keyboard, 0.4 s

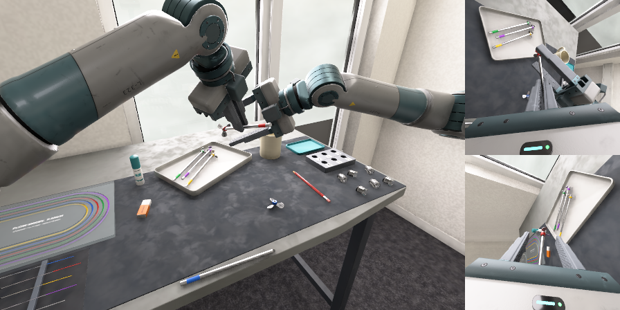R -21 224 584, -83 47 30, 46 88 -9, 71. L 13 185 515, 24 77 59, 55 -61 57, 7. Camera 409, -1 46 89, 100 3 0

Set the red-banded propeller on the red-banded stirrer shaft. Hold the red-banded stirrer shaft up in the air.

R> d15 r8 w3 k7 q14 j3 L> a8 f2 s7 i2 e4 j1 x7
